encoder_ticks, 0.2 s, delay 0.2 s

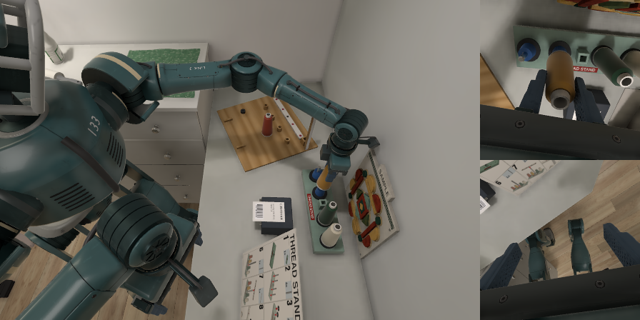R joints 112 32 -86 104 -68 100 -105, 399 -99 374, 0 0 -100, 0 -100 0, 110. L joints 88 37 -96 51 94 -84 30, 602 350 167, -1 0 -100, 28 -96 0, 35. Torso joints 273. Base. Camera 553 -143 858, -26 51 -82, 91 41 -4
3321,2414,1067,3233,1275,3186,848,110,3052,2472,951,2627,3117,1095,2384,35,273,0,0,2048

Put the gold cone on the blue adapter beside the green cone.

3321,2414,1067,3233,1275,3186,849,110,3013,2463,955,2610,3107,1130,2376,32,273,0,0,2048
